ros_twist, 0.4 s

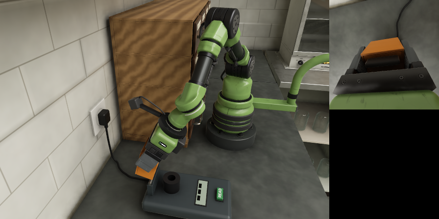R 330 -212 1044, 0 -53 -84, -100 0 0, 68. Camera 780 -66 1435, -85 -20 -49, -22 97 -1

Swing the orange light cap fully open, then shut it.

twist: {linear: {x: 0.000, y: 0.097, z: -0.047}, angular: {x: -0.11, y: 0.01, z: -0.01}}
gripper: {position: 0.067}
